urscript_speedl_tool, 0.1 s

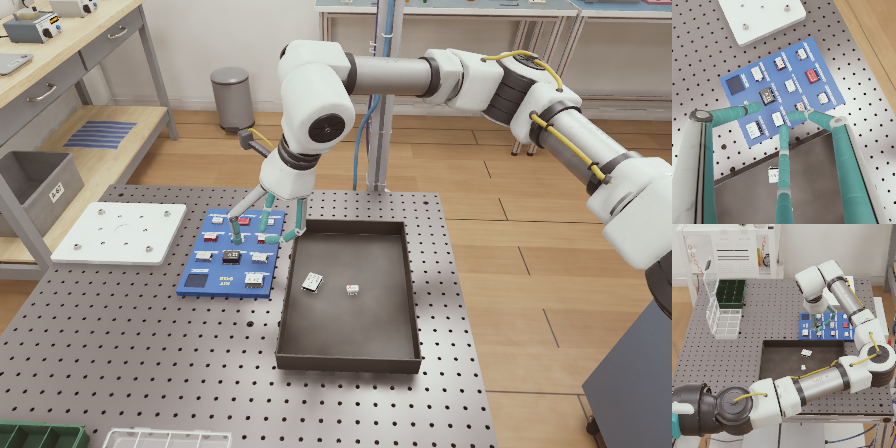R -127 511 537, -37 91 18, 80 21 56, 35, tips 0 -44 200, 12 6 200, -12 7 200. Base. Camera 1482, 0 67 74, 100 -1 0

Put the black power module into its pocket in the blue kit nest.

speedl(in_tool([-0.170, 0.063, -0.074, -0.09, -0.45, -1.07]), a=5)
rq_move(204)
set_thumb([0.000, 0.000, 0.000])
set_index([0.000, 0.000, 0.000])
set_middle([0.000, 0.000, 0.000])
set_base([0.000, 0.000, 0.00])
